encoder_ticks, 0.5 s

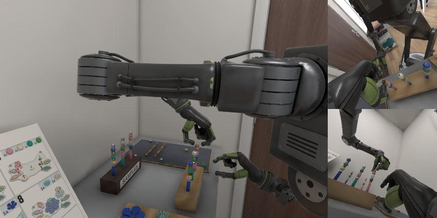R joints 9 21 -67 97 29 31 -3, 315 137 60, 41 87 -26, 27 16 95, 15, tips 15 26 125, 15 68 125, 7 43 74, -10 40 66, -22 39 60. L joints 93 69 -101 117 123 -67 -72, 329 213 137, -1 0 -100, 35 94 0, 11, tips 18 -29 106, 18 -65 108, 6 -44 72, -10 -40 63, -21 -39 57. Torso joints 473. Base. Camera -271 478 404, 95 -23 -21, -22 -97 3
2150,2286,1282,3151,2384,2401,2010,15,15,26,125,15,68,125,7,43,74,-10,40,66,-22,39,60,3108,2833,896,3383,3442,1281,1234,11,18,-29,106,18,-65,108,6,-44,72,-10,-40,63,-21,-39,57,473,0,0,2048

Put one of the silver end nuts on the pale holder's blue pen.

2150,2286,1282,3151,2384,2401,2010,15,15,26,125,15,68,126,7,43,74,-10,40,66,-21,39,60,3139,2838,927,3389,3468,1241,1261,10,18,-29,106,18,-65,108,6,-43,74,-10,-40,66,-21,-39,60,473,0,0,2048
